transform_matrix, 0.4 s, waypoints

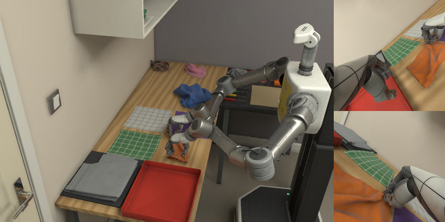R 713 -10 32, 32 1 -95, 95 3 32, 0, tips 16 38 134, 24 51 135, 7 52 135, -11 51 131. L 641 271 123, 4 -2 -100, -97 26 -5, 39, tips 14 -23 134, 25 -78 135, 6 -78 135, -11 -79 131. Base. Camera 493 1594 1195, 13 -84 -53, -99 -15 0
right matrix: -0.029 0.946 0.323 0.713 1.000 0.028 0.007 -0.010 -0.002 0.323 -0.946 0.032; gripper: 0.000; thumb: 0.016 0.038 0.134; index: 0.024 0.051 0.135; middle: 0.007 0.052 0.135; ring: -0.011 0.051 0.131
left matrix: -0.256 -0.966 0.043 0.641 -0.967 0.255 -0.017 0.271 0.006 -0.046 -0.999 0.123; gripper: 0.039; thumb: 0.014 -0.023 0.134; index: 0.025 -0.078 0.135; middle: 0.006 -0.078 0.135; ring: -0.011 -0.079 0.131
base: 0.000 0.000 0.000

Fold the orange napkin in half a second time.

right matrix: -0.030 0.878 0.478 0.715 1.000 0.025 0.018 -0.010 0.004 0.479 -0.878 0.024; thumb: 0.019 0.065 0.123; index: 0.020 0.036 0.127; middle: 0.006 0.043 0.131
left matrix: -0.256 -0.966 0.043 0.640 -0.967 0.255 -0.017 0.270 0.006 -0.045 -0.999 0.123; gripper: 0.038; thumb: 0.014 -0.024 0.134; ring: -0.012 -0.079 0.131
base: 0.000 -0.001 0.000
